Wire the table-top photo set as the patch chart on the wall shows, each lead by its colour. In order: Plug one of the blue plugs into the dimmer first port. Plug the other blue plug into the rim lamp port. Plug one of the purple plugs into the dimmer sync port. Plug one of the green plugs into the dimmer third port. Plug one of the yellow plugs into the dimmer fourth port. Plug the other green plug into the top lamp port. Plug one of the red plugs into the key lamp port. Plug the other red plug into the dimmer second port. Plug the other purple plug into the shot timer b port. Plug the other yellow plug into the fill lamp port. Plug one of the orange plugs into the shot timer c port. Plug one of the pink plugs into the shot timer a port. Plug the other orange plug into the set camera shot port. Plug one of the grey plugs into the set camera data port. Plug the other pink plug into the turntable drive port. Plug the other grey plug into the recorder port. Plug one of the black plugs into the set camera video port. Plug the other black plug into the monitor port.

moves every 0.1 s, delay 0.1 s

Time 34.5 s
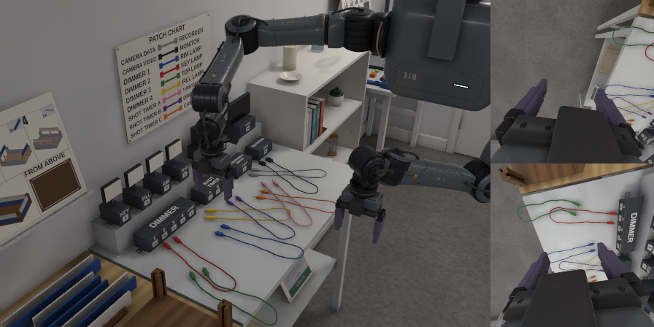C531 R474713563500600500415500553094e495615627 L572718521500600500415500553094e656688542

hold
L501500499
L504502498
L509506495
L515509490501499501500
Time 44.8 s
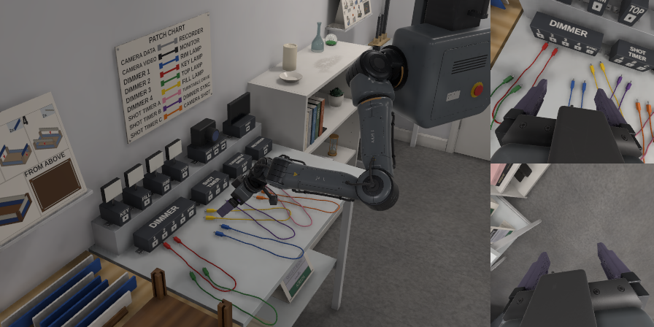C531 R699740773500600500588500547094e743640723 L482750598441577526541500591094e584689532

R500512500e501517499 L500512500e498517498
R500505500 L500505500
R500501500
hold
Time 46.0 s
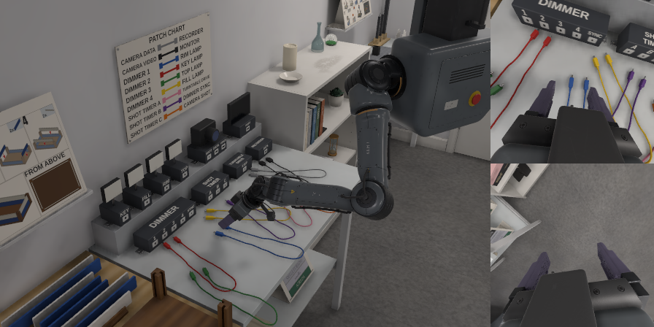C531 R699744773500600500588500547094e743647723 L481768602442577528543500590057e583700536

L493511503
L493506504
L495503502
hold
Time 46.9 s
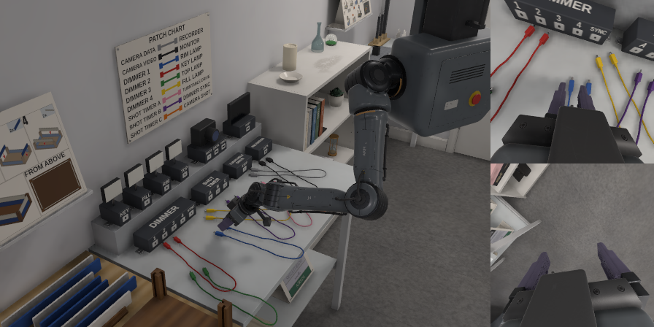C531 R699744773500600500588500547094e743647723 L478774603442577528543500590026e579704540

L495515502500499500500
L497514500500499500500
L499512500
hold
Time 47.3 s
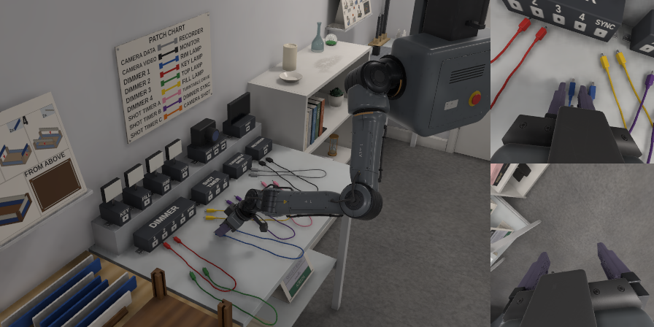C531 R699744773500600500588500547094e743647723 L475781604442577527542500591026e577707543

L501502500
hold
L500500500500500500474
hold
hold
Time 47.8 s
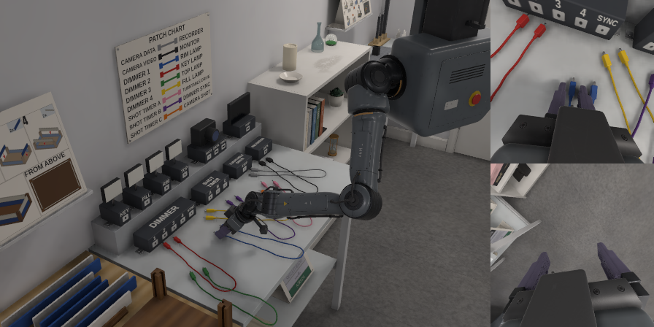C531 R699744773500600500588500547094e743647723 L475783604442577527542500591026e577707544

hold
hold
hold
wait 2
L500490500
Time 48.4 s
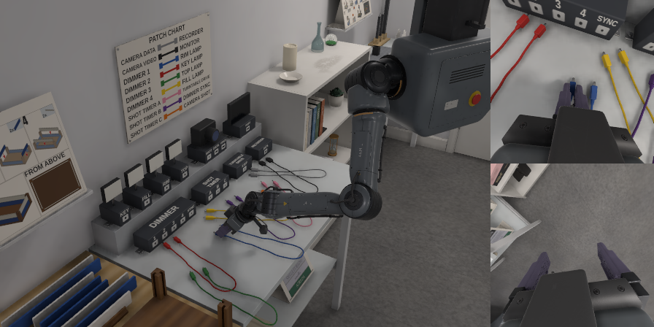C531 R699744773500600500588500547094e743647723 L475783604442577527542500591011e577707544

L500479500
L498468498
L494462497e495489487
L481470489500502500500
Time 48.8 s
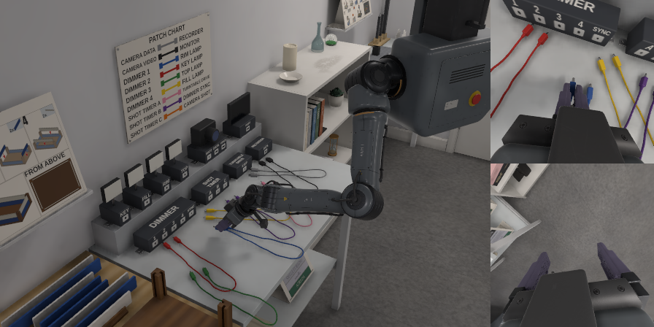C531 R699744773500600500588500547094e743647723 L475774604442577527542500591011e578705541

L468483481500503500500
L461493477501503500500
L459498476501503500500
L459500476500504500500
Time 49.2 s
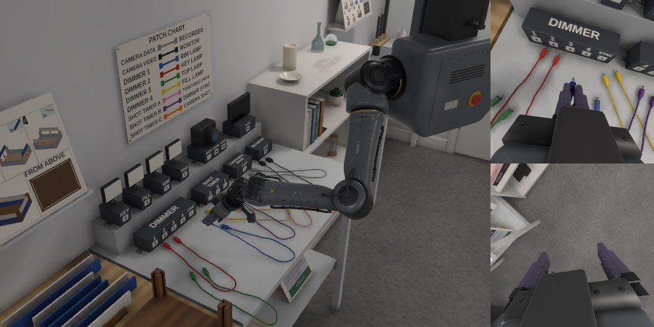C531 R699744773500600500588500547094e743647722 L463765597442576529545500589011e568701538

L459500476499504501500
L459500475500503501500
L461503476500503500500
L469515482
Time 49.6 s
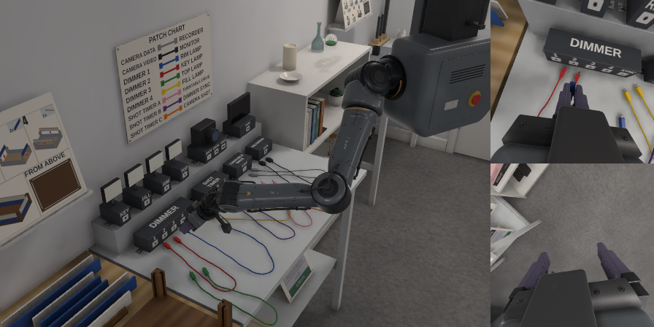C531 R699744773500600500588500547094e743647722 L445765586444576533550500587011e554696540

L478527490500502500500
L489530497
L495524500
L496514502
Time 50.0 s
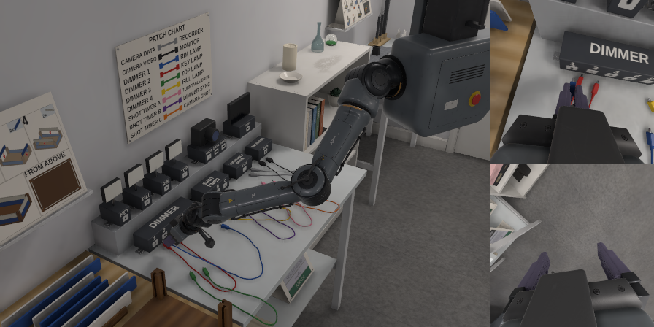C531 R699744773500600500588500547094e743647722 L434775581445576535553499585011e542695547

L493506504
L494502503
hold
hold
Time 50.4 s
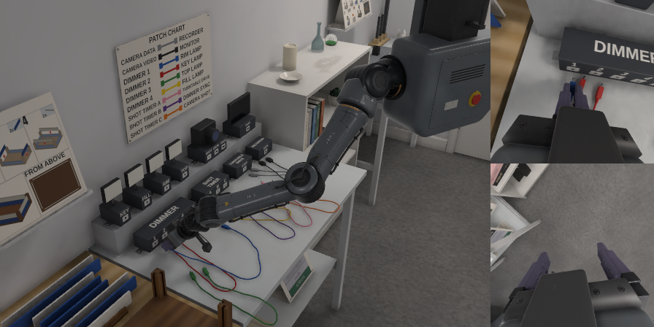C531 R699744773500600500588500547094e743647722 L432779582445576535553500585011e539696551

hold
hold
hold
L495500501
L490500503
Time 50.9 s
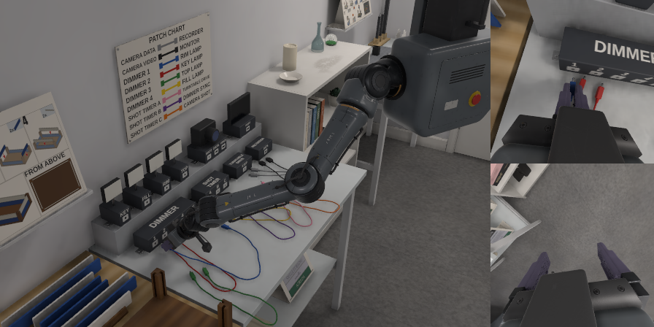C531 R699744773500600500588500547094e743647723 L432779582445576534553500585011e539696551

L488499505
L490499505
L492499505500500501500
L491497505
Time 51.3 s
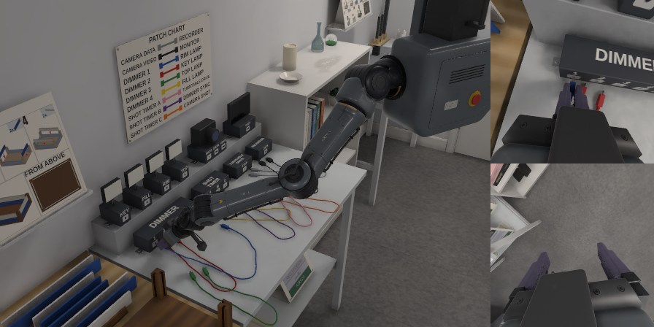C531 R699744773500600500588500547094e743647723 L427779584445576534553500585011e534695555

L489495507501500502500
L487494508501500503500
L488493508
L489494507
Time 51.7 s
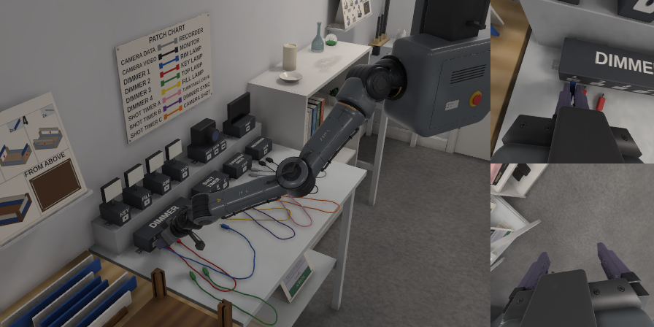C531 R699745772500600500588500547094e743647723 L426779584445576534553500585011e532695556

L495496503501500501500
L499498501501500500500
L500498500
L500499501500500501500
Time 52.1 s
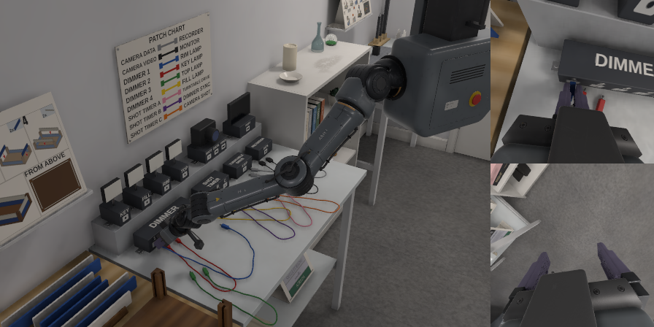C531 R699744773500600500588500547094e743647722 L425779585445577534553500585011e532694557

hold
hold
hold
L500499501501500500513
hold
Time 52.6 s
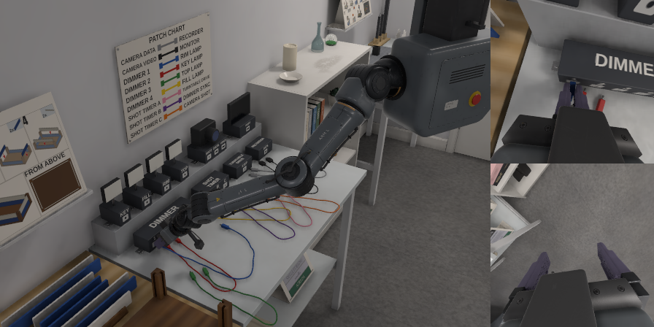C531 R699744773500600500588500547094e743647722 L425779585445576533552501585011e532695556

hold
hold
L501500498
L505491497
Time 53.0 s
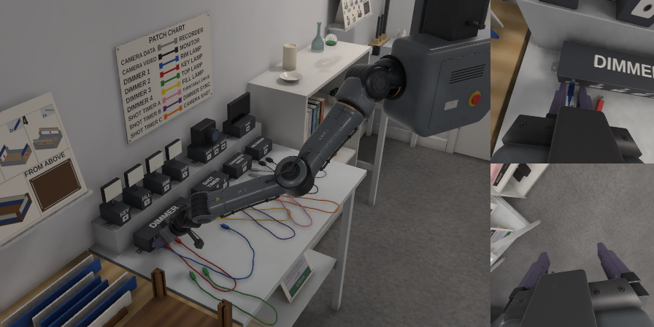C531 R699744773500600500588500547094e743647722 L425778585445576534552500585024e532695556

L512482497
L526483503500501500500
L539488512500501500503
L547494519500501500500e540508477
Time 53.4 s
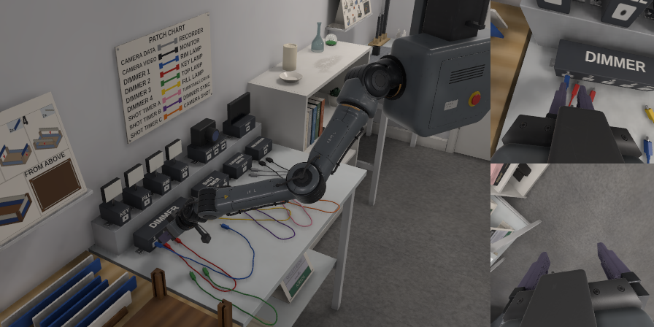C531 R698745773500600500588500547094e743647722 L434772586445576534553500585024e540695549

L549498523500502500500
L548500525
L548501525501502500500
L549501525
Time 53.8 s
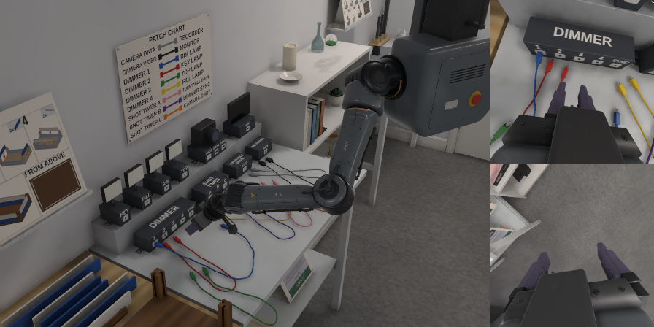C531 R699744773500600500588500547094e743647723 L455771596446576535554500584027e557699541

L548501523500502500500
L547501523
L544501522500501500500
L534502519
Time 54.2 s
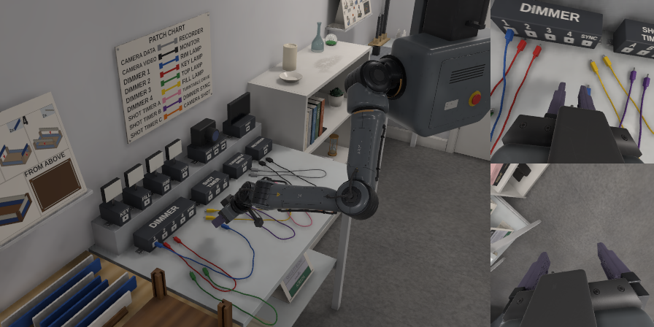C531 R699744773500600500588500547094e743647723 L476771606446576536556500583027e573702538

L521502515500501500500
L506503511
L497504507
L495502504
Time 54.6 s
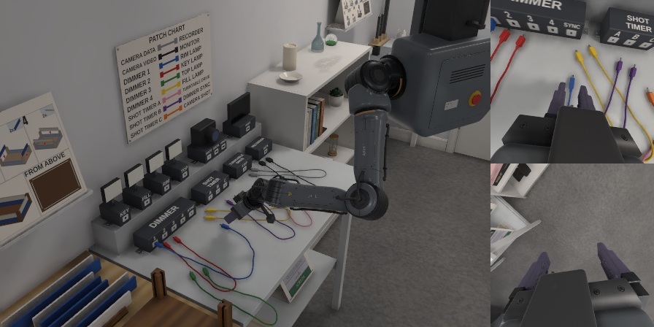C531 R699744773500600500588500547094e743647723 L483772612447576536557501582027e580703539

L498501502
hold
hold
hold
L497508502500499499500e495502502
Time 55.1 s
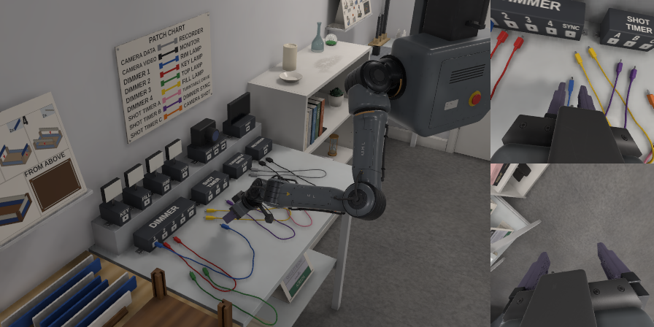C531 R699744773500600500588500547094e743647723 L483772613447576537557501582027e579704540

L494515504500498499500
L494517505500497500500
L496517504
L499515502500498500500
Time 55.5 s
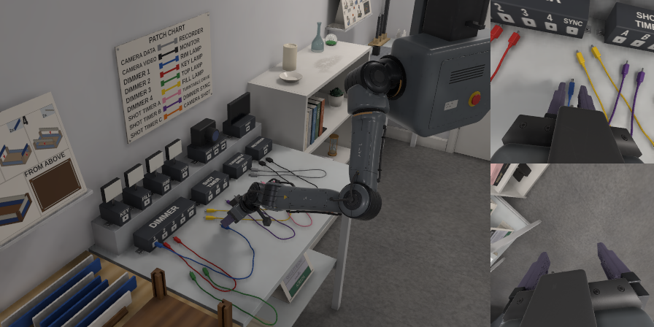C531 R699744773500600500588500547094e743647722 L481779615446577535555500584027e577706543

L499511500
L500506499
L500502500
hold
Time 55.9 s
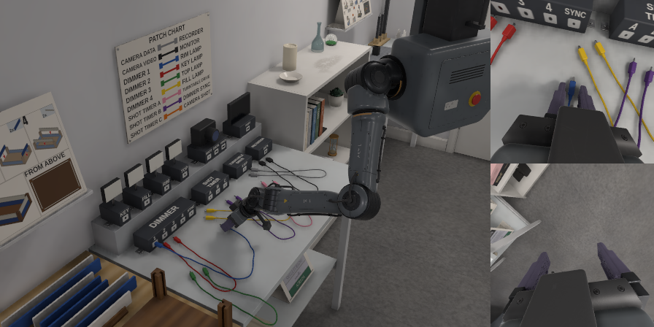C531 R699744773500600500588500547094e743647722 L480783615446577534553500585027e576708545

L500499500500500500473
L500499500
hold
hold
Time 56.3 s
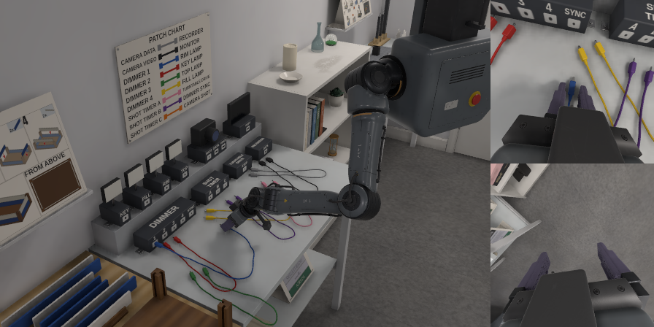C531 R699744773500600500588500547094e743647723 L480783615446577534553500585023e577708545

hold
hold
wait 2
L499489500
L499476500
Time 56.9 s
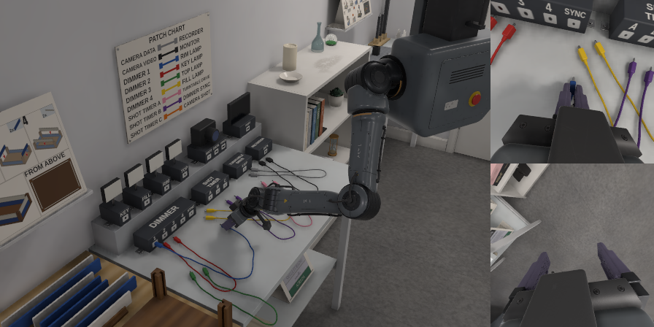C531 R699744773500600500588500547094e743647722 L480783615446577534553500585011e576708545

L495463501
L488456503
L475461507
L462470511
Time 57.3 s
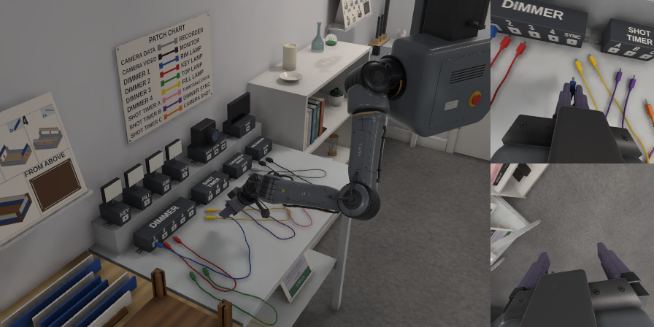C531 R699744773500600500588500547094e743647722 L478768615446577534553500585011e575705542

L453479514e454498515
L450485515
L450488515500499500500
L453489514
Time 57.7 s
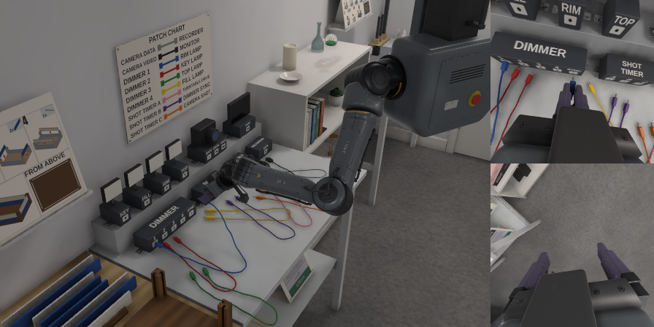C531 R699744773500600500588500547094e743647723 L459758621446577534554500584011e556704548

L461492514
L471495512
L481497509
L488499506
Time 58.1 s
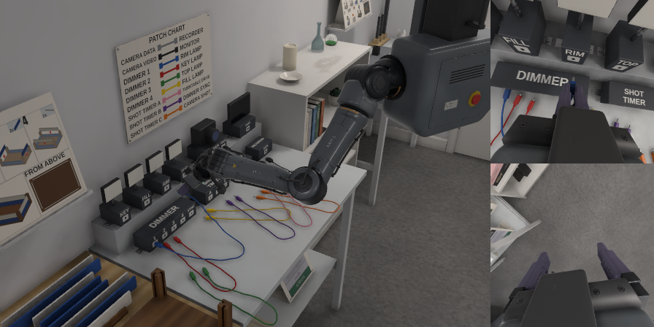C531 R699744773500600500588500547094e743647723 L441754627446577534553500585011e541702558

L494500503
hold
hold
L495500501
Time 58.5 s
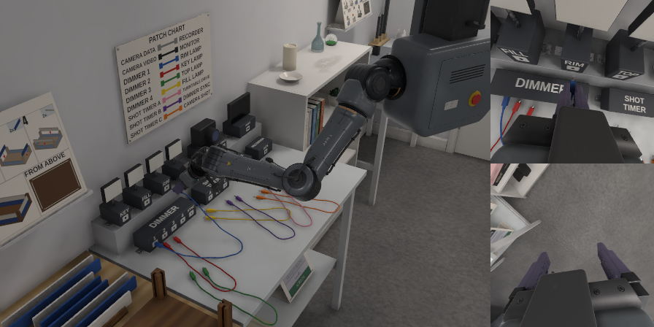C531 R699744773500600500588500547094e743647723 L438754629445577534553500585011e538702560

L489499502
L488498504
L491499504
L492500505501500500500
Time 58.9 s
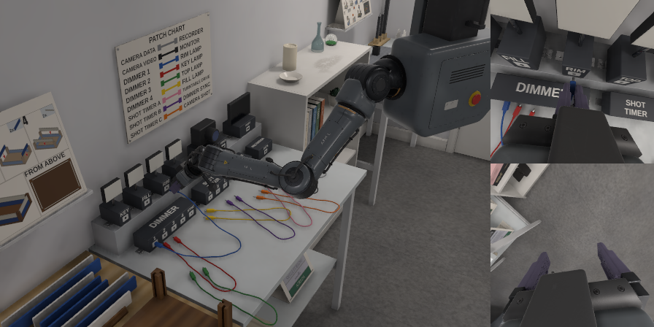C531 R699744773500600500588500547094e743647723 L434753630445577534553500585011e535701562

L492498506501500501500
L490496506501499502500
L488494507502499502500
L488494507
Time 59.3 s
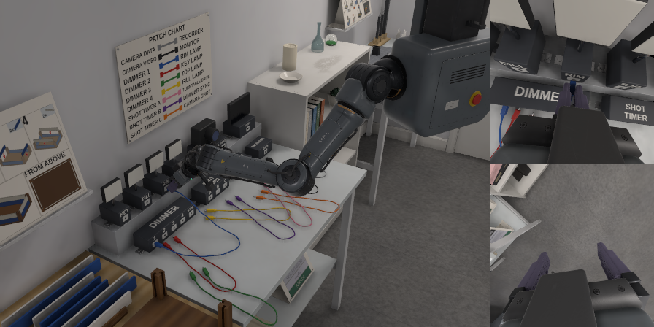C531 R699745773500600500588500547094e743647723 L432754631446577534553500585011e533700565

L491494505
L496496502501500502500
L499498501500500501500
L499498500
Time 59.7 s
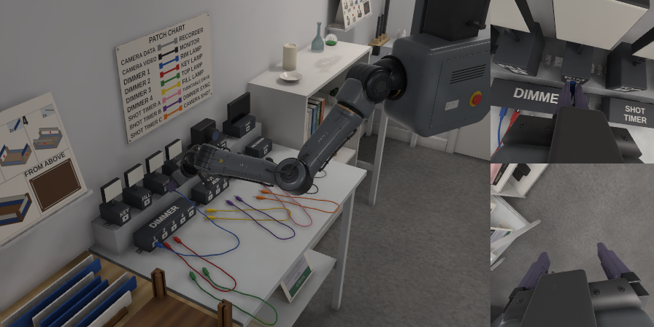C531 R699744773500600500588500547094e743647722 L431754631446577534552499585011e532700566

hold
hold
L499499501
L500499501500501500513
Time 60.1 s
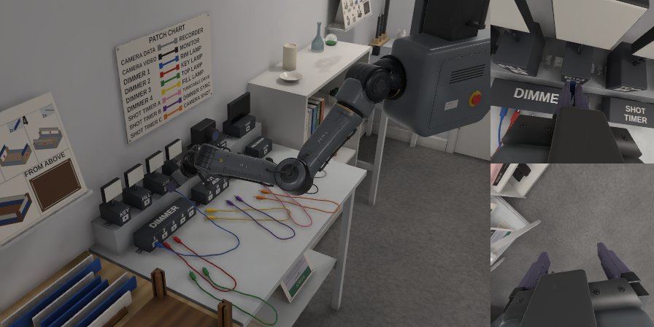C531 R699744773500600500588500547094e743647722 L431754631446577534552500585011e533700565

hold
hold
L500501500
L501500499
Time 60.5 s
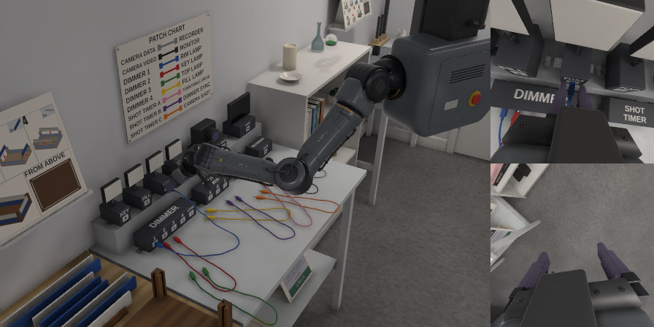C531 R699744773500600500588500547094e743647722 L431753632446577534553500585024e532700565

L505491497
L512482496
L526483501500502500500
L539489507500505500500
